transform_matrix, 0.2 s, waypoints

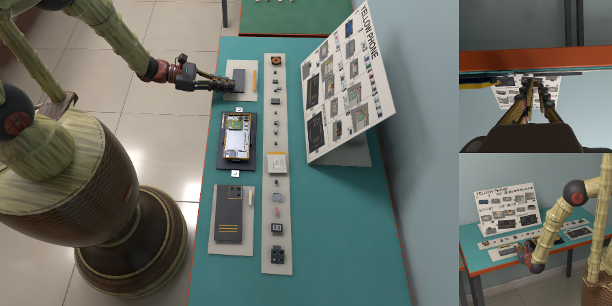R 442 418 41, 97 12 -23, -13 99 0, 11. Base. Camera 612 -294 835, -13 49 -86, 98 19 -3
matrix: -0.225 -0.126 0.966 0.442 -0.033 0.992 0.122 0.418 -0.974 -0.004 -0.227 0.041; gripper: 0.011
base: 0.000 0.000 0.000

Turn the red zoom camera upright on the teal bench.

matrix: -0.225 -0.126 0.966 0.442 -0.033 0.992 0.122 0.418 -0.974 -0.005 -0.227 0.033; gripper: 0.007
